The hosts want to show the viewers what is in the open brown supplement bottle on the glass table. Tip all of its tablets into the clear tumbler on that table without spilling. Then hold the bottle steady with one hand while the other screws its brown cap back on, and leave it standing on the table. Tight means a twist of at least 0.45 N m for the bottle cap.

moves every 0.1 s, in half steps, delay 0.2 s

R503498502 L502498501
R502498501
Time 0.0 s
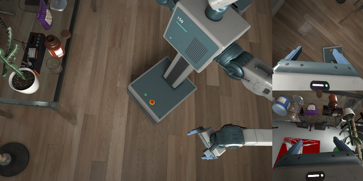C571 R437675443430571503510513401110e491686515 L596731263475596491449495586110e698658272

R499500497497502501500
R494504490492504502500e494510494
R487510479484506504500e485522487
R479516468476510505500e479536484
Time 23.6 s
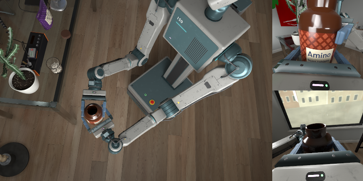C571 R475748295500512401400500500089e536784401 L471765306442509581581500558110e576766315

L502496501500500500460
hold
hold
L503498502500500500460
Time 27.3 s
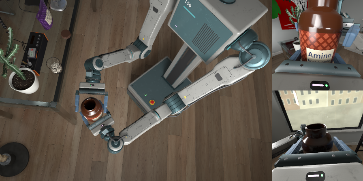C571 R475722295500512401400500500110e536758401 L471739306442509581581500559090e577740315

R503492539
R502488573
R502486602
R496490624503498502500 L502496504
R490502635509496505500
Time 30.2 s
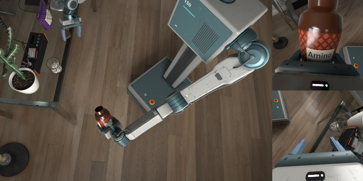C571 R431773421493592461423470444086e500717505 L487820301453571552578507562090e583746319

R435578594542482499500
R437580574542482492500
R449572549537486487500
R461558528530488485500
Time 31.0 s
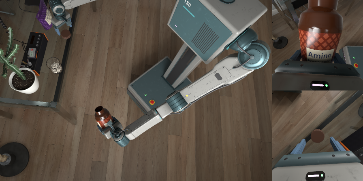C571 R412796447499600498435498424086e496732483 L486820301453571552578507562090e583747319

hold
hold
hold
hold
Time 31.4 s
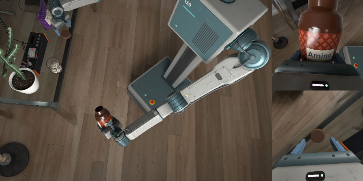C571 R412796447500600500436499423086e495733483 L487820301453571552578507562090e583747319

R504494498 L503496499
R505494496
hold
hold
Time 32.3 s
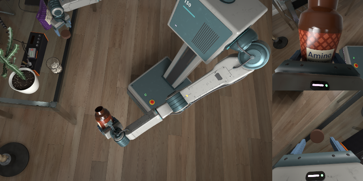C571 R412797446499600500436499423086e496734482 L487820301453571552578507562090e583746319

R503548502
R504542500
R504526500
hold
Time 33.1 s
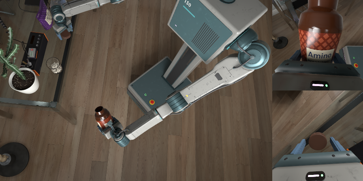C571 R412809447500600500436500423086e496737477 L487820301453571552578507562090e583746319

hold
R503496499
R503496499499500502460
R503496499499500502490
R503496499500500500490
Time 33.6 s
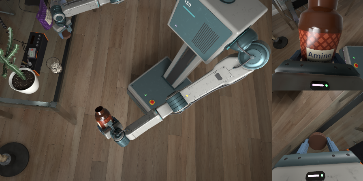C571 R412809447501600500436500423060e496737477 L487820301453571552578507562090e583746319

R502496501500500500490
hold
hold
hold
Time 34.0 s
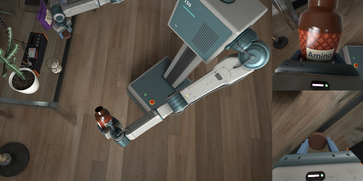C571 R412809447500600500436500423060e496737477 L487820301453571552578507562090e583746319

hold
R510472499500500504500
R516446496501500510500
R527412485499496513500
R540394470497492514500
R554400438490484510500
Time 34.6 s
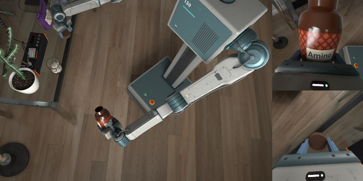C571 R413806447498600500436499423060e497736480 L486820301453571552578507562090e583746319

R564418408484476504500
R569438383479468500500
R570452369476464498500
R571458363475464495500
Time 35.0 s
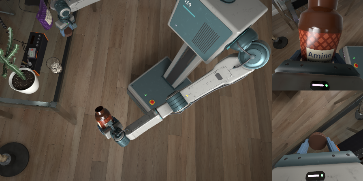C571 R421790437492599494443491418060e501732490 L487820301453571552578507562090e583746319

R571462363473462494500
R574462363473462494500
R573462364473462494500
R573460364475464495500
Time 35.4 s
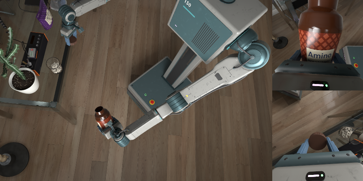C571 R430784418496598482458481411060e502737486 L487820301453571552578507562090e582746319

R573460364475464495500
R573460364475462495500
R574462367475462495500
R574460367472462496500
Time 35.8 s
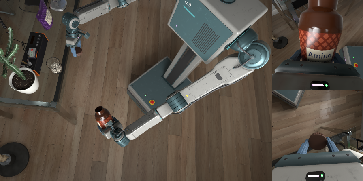C571 R442778396504595468476470408060e505745474 L487820301453571552578507562090e583746319

R574460367475462495500
R574460367475462495500
R574460367475464495500
R575466368475464495500
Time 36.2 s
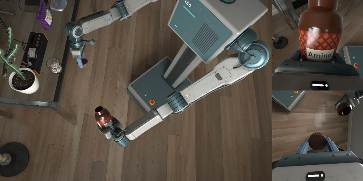C571 R453773375514589457495457410060e508752458 L487820301453571552578507562090e583746319

R577474369475466495500
R577492369477468496500
R577512373481472496500
R573536380485478498500
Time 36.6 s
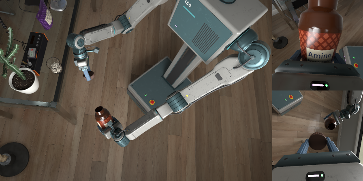C571 R465768353526582449511445417060e513757438 L487820301453571552578507562090e583746319

R568554394489484499500
R555558416
R541552440 L502496501
R526534467
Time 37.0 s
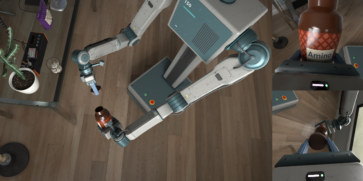C571 R477774332536576446521437425060e524759417 L487820301453571552578507562090e583746319

hold
hold
R503500499
hold
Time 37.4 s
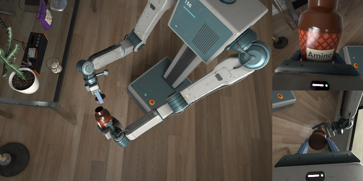C571 R481779326536576446522437426060e528760413 L487820301453571552578507562090e583746319

hold
R494506487
R485518473
R477530459
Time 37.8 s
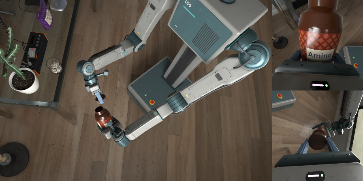C571 R481780326536576446522437426060e528759413 L487820301453571552578507562090e582746319

R475538451
R485538454
R494534462501500503500
R502524476
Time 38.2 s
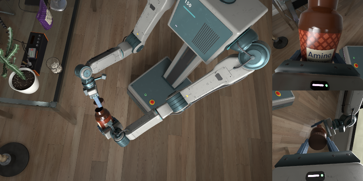C571 R478785319536576446522437426060e525757407 L487820301453571552578507562090e582746319

hold
hold
hold
hold
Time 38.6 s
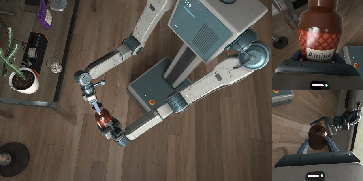C571 R477789315536577447523437425060e525756405 L487820301453571552578507562090e583746319

hold
hold
R501496503
hold
R501498503
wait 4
R504500500
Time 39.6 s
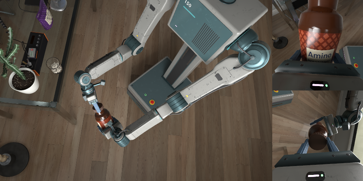C571 R477789315536577446523437425060e525756405 L487820301453571552578507562090e583746319

R506504497
R507506495
R507508492
R507508492
R507510492
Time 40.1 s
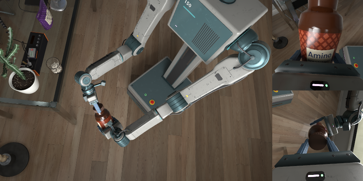C571 R478790315536577446523437425060e526756405 L487820301453571552578507562090e583746319

R507510492
R507510492
R507508492
R508508493
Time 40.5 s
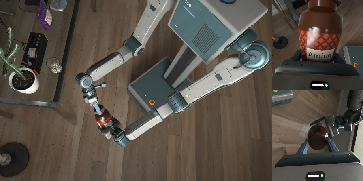C571 R479792313536577447523437425060e526756404 L487820301453571552578507562090e583746319

R501496503
hold
hold
hold
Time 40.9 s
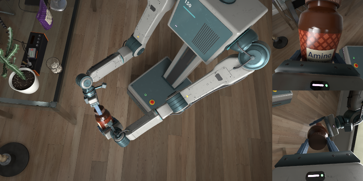C571 R479793313536576446523437426060e527756403 L487820301453571552578507562090e583746319

hold
hold
R502498501504506498500
R502500501512522484500
R503502499522544469500
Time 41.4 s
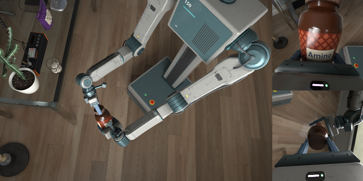C571 R479792313536576446522437426060e527756404 L487820301453571552578507562090e582746319

R503502499531568453500
R504502498540584442500
R503502499544594435500
R503500499546598432500
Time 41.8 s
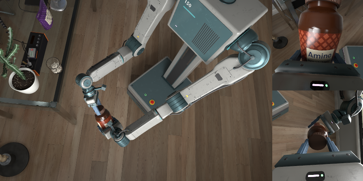C571 R479793313536576446492445417060e527756403 L487820301453571552578506562090e582746319

R503500499546598432500
R503500499546600432500
R503500499548600433500
R503500499548600433500
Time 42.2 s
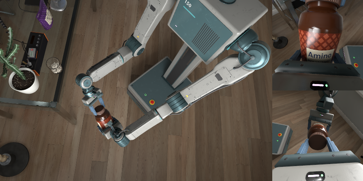C571 R479793313536576446435480427060e527756403 L487820301453572552579507562090e582746319

R503502499546600432500
R503502499546600432500
R502500501546600432500
R502500501548600433500
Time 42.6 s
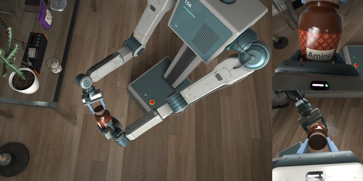C571 R479793313536576447407525473060e527756403 L487820301453571552579507561090e582746319

R502500501548600433500
R503502499548600433500
R503502499548600433500
R503500499548600433500
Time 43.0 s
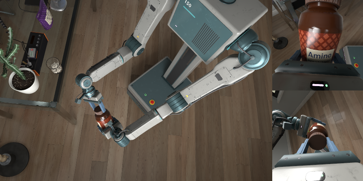C571 R479793313537576447425558532060e526756403 L487820301453571552579507561090e582746319

R502500501548600433500
R502500501548600433500
R503502502548600433500
R503502502548600433500
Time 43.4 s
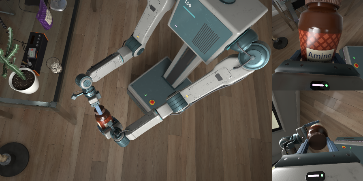C571 R479793313537576446488561578060e526756403 L487820301453571552579507561090e582746319

R503500502547596434500
R503500499544590440500
R503500499538578446500
R503500499533566454500
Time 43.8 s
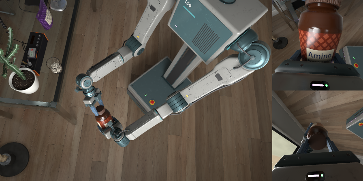C571 R479793313536576446550533580060e527756403 L487820301453571552579507562090e582746319

R503500499525554464500
R504500500521544471500
R504500500517536478500
R504500500515530481500
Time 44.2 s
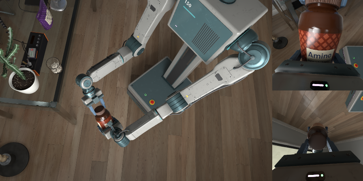C571 R479793312536576446576509564060e527756403 L487820301453571553579506562090e582746319

R503500499511522485500
hold
hold
hold
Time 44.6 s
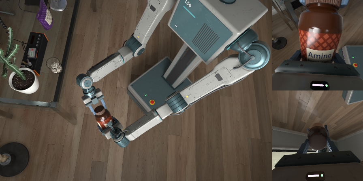C571 R479793313536576446585497553060e527756403 L487820301454571553579506561090e582746318

hold
L499496502498496503519
hold
hold
hold
